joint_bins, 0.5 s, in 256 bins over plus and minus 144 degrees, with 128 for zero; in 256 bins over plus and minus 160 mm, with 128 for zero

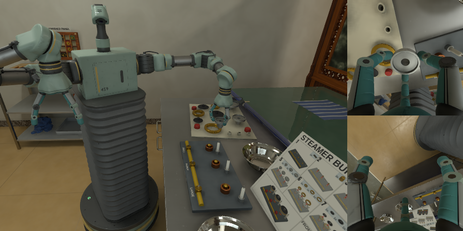R joints 108 56 -75 122 -119 140 108, 367 -264 317, 0 0 -100, 0 100 0, 142, tips 0 -82 147, 71 41 147, -71 41 147. L joints 99 74 -102 102 -121 103 -22, 432 457 128, 0 1 -100, 95 -31 0, 60, tips 0 39 146, 33 -19 146, -33 -19 146. Torso joints 351. Base. Camera 1089 -309 641, -73 51 -45, 56 83 2

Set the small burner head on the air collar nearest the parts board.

128 128 128 128 128 128 128 255 128 128 128 128 128 128 128 128 128 125 117 131 126 128 127 138 81 128 128 128 128 128 128 128 128 128 128 128 128 128
